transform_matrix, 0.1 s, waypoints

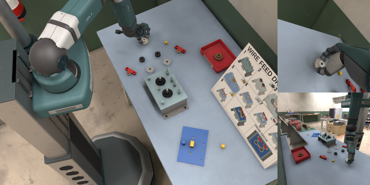R 384 445 877, 0 0 -100, 61 79 0, 33, tips 15 23 125, 24 71 125, 6 70 125. Base. Camera 315 -617 2138, -1 51 -86, 98 -18 -12
matrix: -0.795 0.607 0.005 0.384 0.607 0.795 0.001 0.445 -0.003 0.004 -1.000 0.877; gripper: 0.033; thumb: 0.015 0.023 0.125; index: 0.024 0.071 0.125; middle: 0.006 0.070 0.125
base: 0.000 0.000 0.000

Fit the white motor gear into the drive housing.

matrix: -0.788 0.616 -0.001 0.384 0.616 0.788 -0.001 0.445 0.000 -0.001 -1.000 0.877; gripper: 0.025; thumb: 0.016 0.029 0.125; index: 0.024 0.066 0.125; middle: 0.006 0.065 0.125
base: 0.000 0.000 0.001
